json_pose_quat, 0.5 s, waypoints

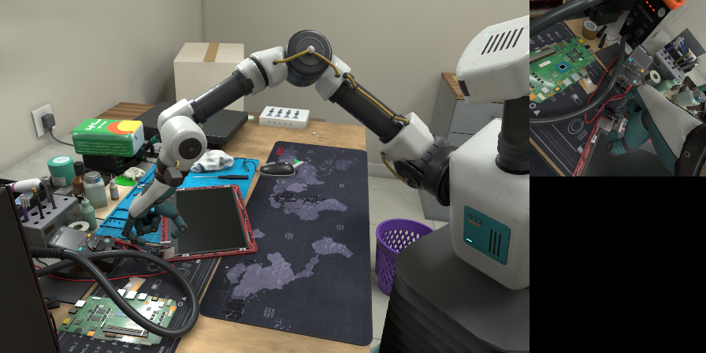R 628 -397 36, -16 16 -97, 88 -43 -21, 33, tips 16 14 110, 15 80 111, 6 43 74, -10 40 66, -22 39 60. Camera 834 280 560, -49 -73 -47, -84 55 3
{"arm": {"position": [0.628, -0.397, 0.036], "rotation": [0.111, -0.846, -0.520, 0.024], "gripper": 0.033, "thumb": [0.016, 0.014, 0.110], "index": [0.015, 0.080, 0.111], "middle": [0.006, 0.043, 0.074], "ring": [-0.010, 0.040, 0.066], "little": [-0.022, 0.039, 0.060]}}

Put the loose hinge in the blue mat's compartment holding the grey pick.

{"arm": {"position": [0.624, -0.390, 0.001], "rotation": [0.113, -0.846, -0.520, 0.030], "thumb": [0.015, 0.013, 0.110], "index": [0.016, 0.080, 0.110], "little": [-0.021, 0.039, 0.060]}}
